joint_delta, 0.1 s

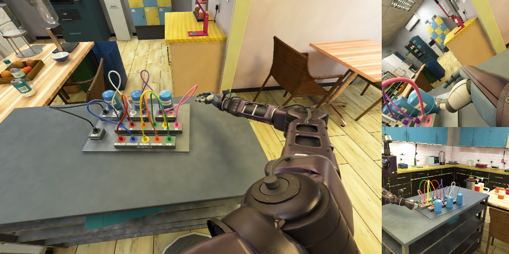R joints 38 71 -63 71 37 18 131, 573 -420 123, 65 74 -19, 72 -67 -15, 15, tips 13 20 104, 13 59 105, 5 37 63, -9 34 55, -18 32 50. Torso joints 726. Base. Head -36 49. Camera 114 -49 584, 54 -38 -75, -58 -81 0

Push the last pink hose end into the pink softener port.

R504463509461511534509501t499500501i500500500m500500500r500500500l500500500 B500500500
